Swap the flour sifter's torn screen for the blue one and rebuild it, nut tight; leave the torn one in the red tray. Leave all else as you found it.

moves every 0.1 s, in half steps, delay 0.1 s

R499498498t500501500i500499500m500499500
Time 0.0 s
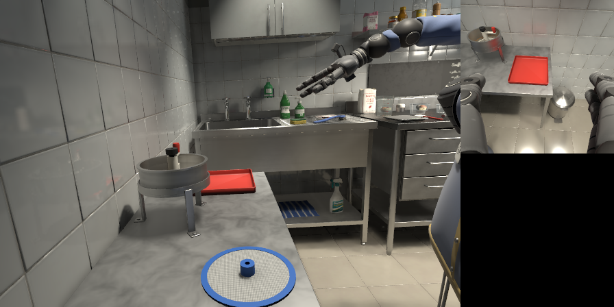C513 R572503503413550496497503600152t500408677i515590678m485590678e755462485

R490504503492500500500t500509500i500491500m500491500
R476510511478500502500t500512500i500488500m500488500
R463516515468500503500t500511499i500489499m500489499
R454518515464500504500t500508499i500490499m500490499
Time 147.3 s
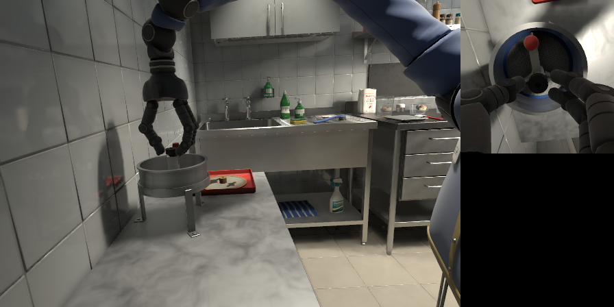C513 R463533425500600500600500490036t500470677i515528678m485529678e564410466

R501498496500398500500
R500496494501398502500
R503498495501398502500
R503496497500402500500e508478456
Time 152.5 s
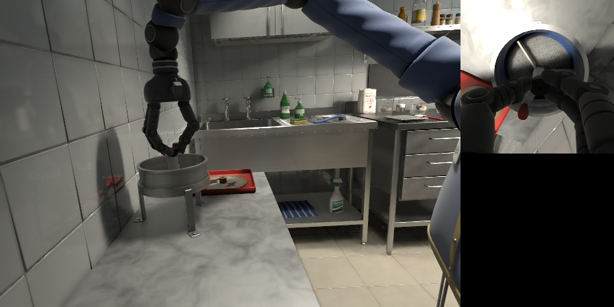C513 R465533425500600500411500455014t500481675i515515677m485521677e558426482

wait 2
Rt500526487i500484492m500476490
Rt500510496i500494497m500491497e500494494
Rt500499500i500501500m500501500e504486486
R499494498t500498500i500502500m500502500
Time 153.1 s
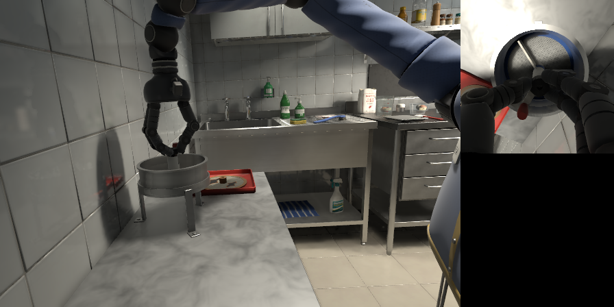C513 R465533425500600500411500455015t500481675i515515677m485522677e558425482

R499476498t500497500i500503500m500502500e507484488
R504456499t500497500i500504500m500503500e513478488
R515448496501498502500t500488500i500514500m500510500e524476495
R529456494502492506500t500489501i500514501m500508500
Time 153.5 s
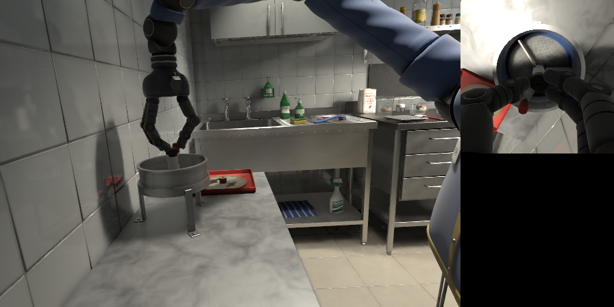C513 R464530425501600500410500456021t500478675i515518677m485524678e561421479

R546462493503480512500
R560466493502472516500
R567468493503468518500e575476545
R566468492505466517500t500499500e572480542
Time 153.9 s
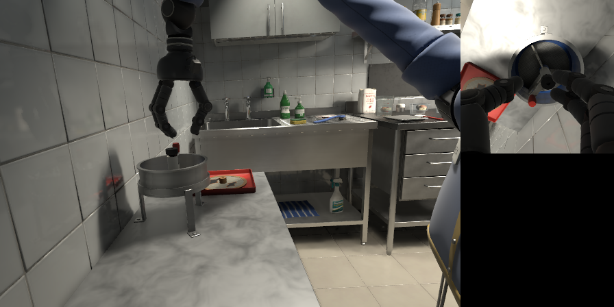C513 R474520424492600501417494445043t500467676i515532678m485532678e572416484

R566466490507466517500e563494546
R564466492507468517500
R562466493509468516500
R564464492511468516500
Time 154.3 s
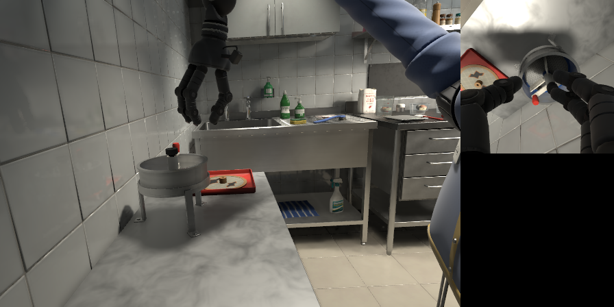C513 R487514423478598502434487426044t500466676i515532678m485532678e588412494

R564464490511468516500e574486527
R562466491511470516500e574488525
R554470493510478512500e562494520
R545478496506488507500e544498517
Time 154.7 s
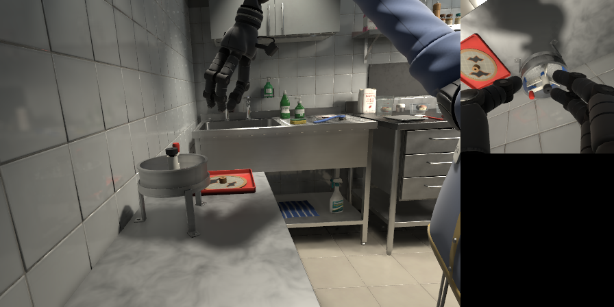C513 R501506422465594503456486411044t500466676i515532678m485532678e604409499

R526490495502494501500e524502512
hold
hold
hold
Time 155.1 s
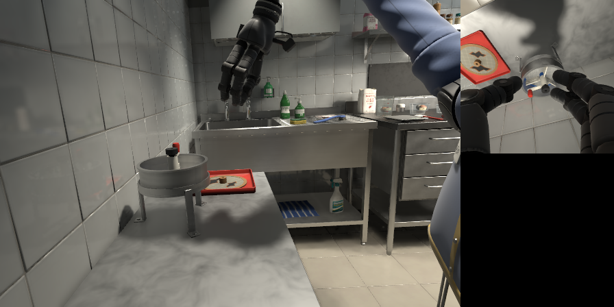C513 R506504422462592503462487408044t500466676i515532678m485532678e610408501

hold
hold
R501496498
hold
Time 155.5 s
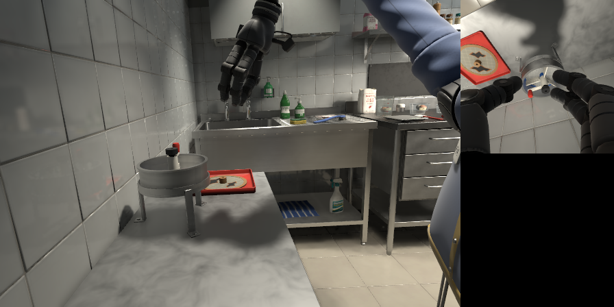C513 R506504422462592503462487408044t500466676i515532678m485532678e610408501

hold
hold
hold
hold
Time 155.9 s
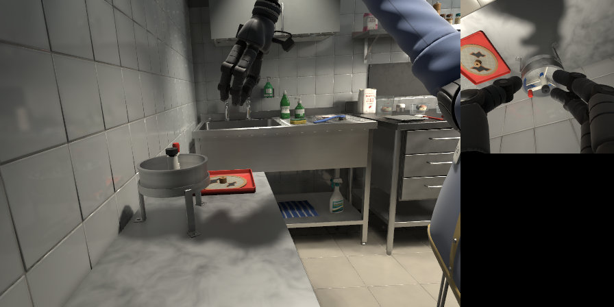C513 R506504422462593503462487408044t500466676i515532678m485532678e610408501

hold
hold
hold
hold
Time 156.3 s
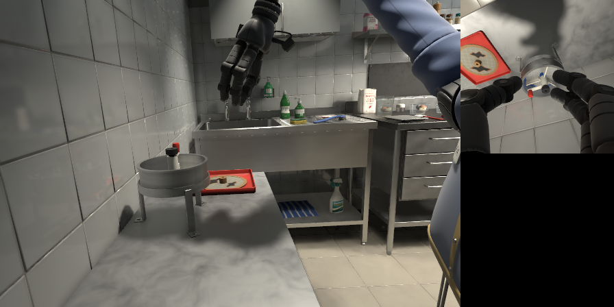C513 R506504422462593503462487409044t500466676i515532678m485532678e610408501

done
